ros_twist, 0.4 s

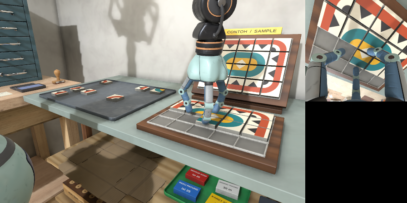R 389 -326 46, 8 4 -100, -3 -100 -4, 62, tips 0 -39 147, 34 19 147, -34 20 147. Base. Camera -68 -480 229, 78 54 -31, 56 -83 -1

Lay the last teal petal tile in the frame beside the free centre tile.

twist: {linear: {x: 0.003, y: 0.000, z: 0.019}, angular: {x: 0.00, y: 0.00, z: 0.00}}
gripper: {position: 0.062}
thumb: {thumb_x: 0.000, thumb_y: 0.000, thumb_z: 0.000}
index: {index_x: 0.000, index_y: 0.000, index_z: 0.000}
middle: {middle_x: 0.000, middle_y: 0.000, middle_z: 0.000}
cmd_vel: {linear: {x: 0.000, y: 0.000}, angular: {z: 0.000}}
